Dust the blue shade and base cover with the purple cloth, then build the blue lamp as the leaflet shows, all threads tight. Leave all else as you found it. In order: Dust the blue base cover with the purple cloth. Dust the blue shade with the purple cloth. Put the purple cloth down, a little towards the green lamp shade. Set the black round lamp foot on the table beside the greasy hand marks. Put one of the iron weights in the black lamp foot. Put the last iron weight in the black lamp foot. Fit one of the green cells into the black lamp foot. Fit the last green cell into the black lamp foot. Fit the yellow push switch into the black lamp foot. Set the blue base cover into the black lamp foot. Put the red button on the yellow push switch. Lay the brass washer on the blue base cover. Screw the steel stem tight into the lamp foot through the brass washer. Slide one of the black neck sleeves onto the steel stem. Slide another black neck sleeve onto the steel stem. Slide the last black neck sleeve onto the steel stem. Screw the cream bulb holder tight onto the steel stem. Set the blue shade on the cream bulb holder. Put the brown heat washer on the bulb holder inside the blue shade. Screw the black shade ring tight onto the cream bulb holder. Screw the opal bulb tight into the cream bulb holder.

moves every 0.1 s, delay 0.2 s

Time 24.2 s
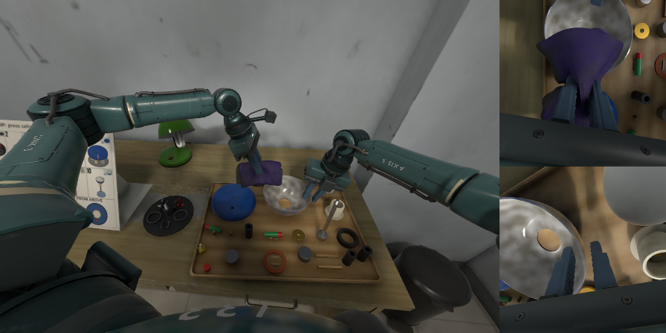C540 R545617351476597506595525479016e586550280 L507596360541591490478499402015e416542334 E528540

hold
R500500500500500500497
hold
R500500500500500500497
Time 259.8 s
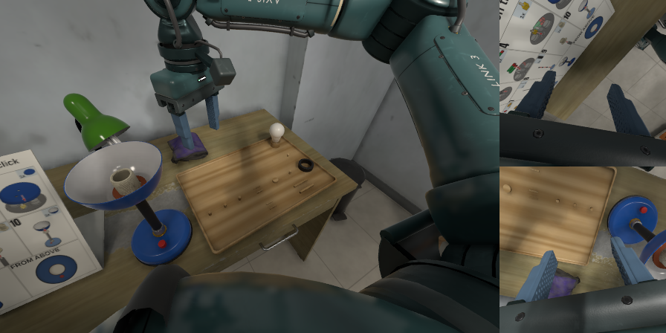C545 R478561334499600500453499412066e553513332 L383555282500600500580500440064e367528213 E478545

R547522528501473500500
R548522528500473500500
R547522528500474499500
R546521529500474499500
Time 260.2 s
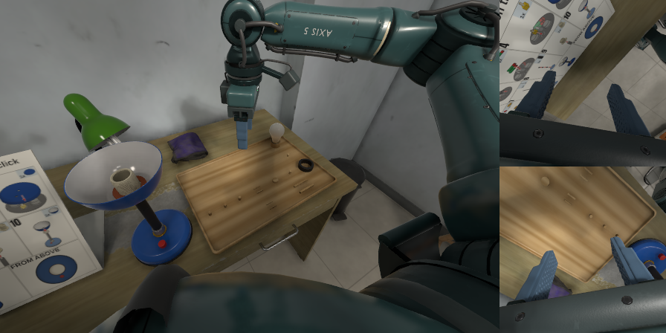C545 R499571347499600500492500400066e573522332 L383555282500600500580500440064e367528213 E478545

R547521529500473500500
R547522528500473500500
R547522528501474500500
R547522528501473500500e519507488
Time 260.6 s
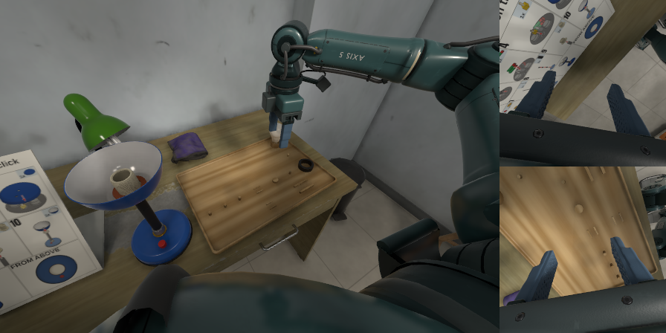C545 R520581359499600500532500405066e588530327 L383555282500600500580500440064e367528213 E478545

R545524527501474499500
R538532524501478499500
R529541518500483500500
R516539510500490500500
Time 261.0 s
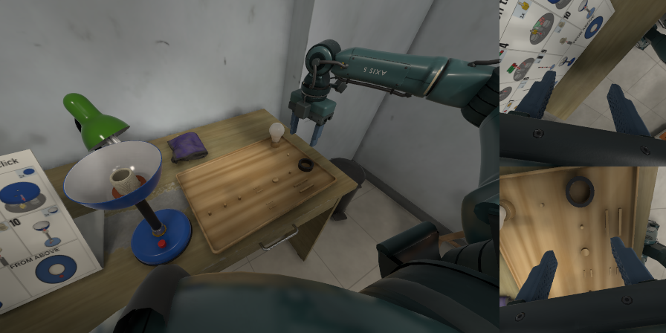C545 R541591372499600500566500425066e597534321 L383555282500600500580500440064e367528213 E478545

R506530504501496500500
R501516501
hold
R500500500
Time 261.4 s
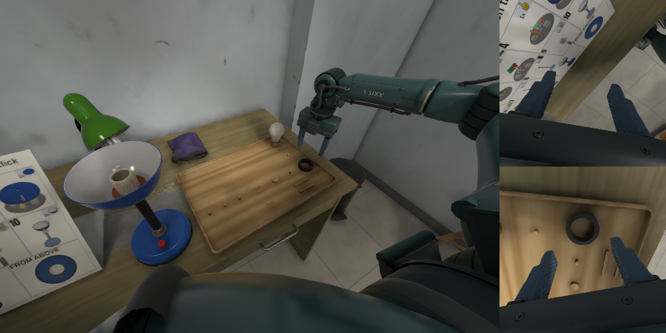C545 R549607377499600500578500437066e598540321 L383555282500600500580500440064e367528213 E478545

hold
R500501500500497500500
R500507501500485499500
R500515502500474499500
